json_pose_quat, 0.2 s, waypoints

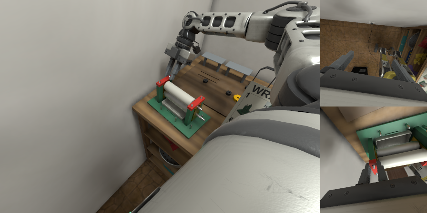R 442 -390 957, -2 50 -87, -100 -4 -1, 20. L 262 308 1148, 0 0 -100, 0 -100 0, 110. Base. Head -40 51. Camera 98 -49 1341, 48 -41 -78, -64 -77 0
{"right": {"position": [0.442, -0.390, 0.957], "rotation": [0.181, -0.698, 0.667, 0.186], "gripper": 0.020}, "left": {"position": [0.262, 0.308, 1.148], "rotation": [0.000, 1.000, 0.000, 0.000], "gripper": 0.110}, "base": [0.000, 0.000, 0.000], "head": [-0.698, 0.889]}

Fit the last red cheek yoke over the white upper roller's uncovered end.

{"right": {"position": [0.442, -0.390, 0.956], "gripper": 0.038}, "left": {"position": [0.263, 0.307, 1.149]}}
